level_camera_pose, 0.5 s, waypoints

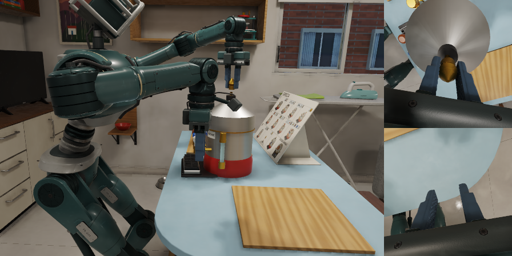R 26 237 697, 0 100 -1, -12 -1 -99, 34. L 150 94 1069, 0 100 0, 80 0 -60, 24. Base. Camera 428, 0 24 97, 100 -2 0
R506559424500600499488499401034 L538524517500600500580500440024 B500500500

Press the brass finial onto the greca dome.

L537528517500600500580500440015
